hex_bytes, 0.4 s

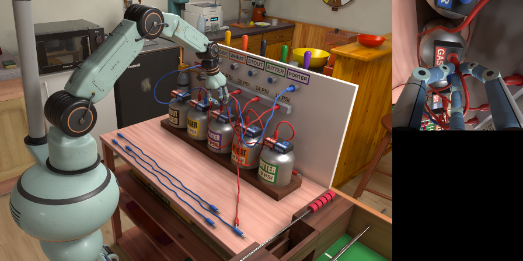R 128 594 1377, 29 95 11, 88 -31 35, 10, tips 0 -14 146, 11 6 147, -12 4 148. Base. Camera 844, 1 47 88, 100 -3 0

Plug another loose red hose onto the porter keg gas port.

8087C0887800800800FFF8008647DD7CC7DC7D08487D77C8800800800
